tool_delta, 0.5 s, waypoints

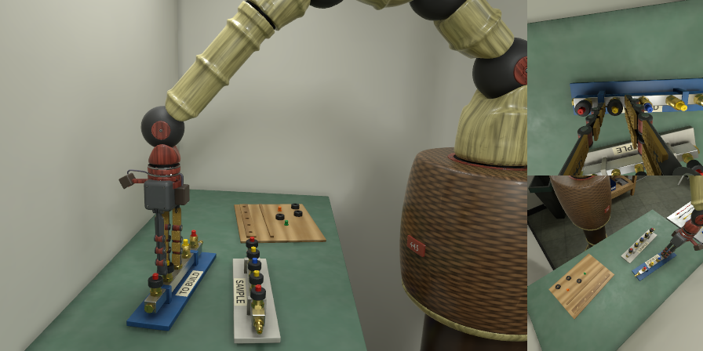R -189 399 851, 0 100 0, 16 0 99, 36. Base. Camera 1333, 1 24 97, 100 -3 0

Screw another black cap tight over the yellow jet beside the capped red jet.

R500500500500500500487 B500500500
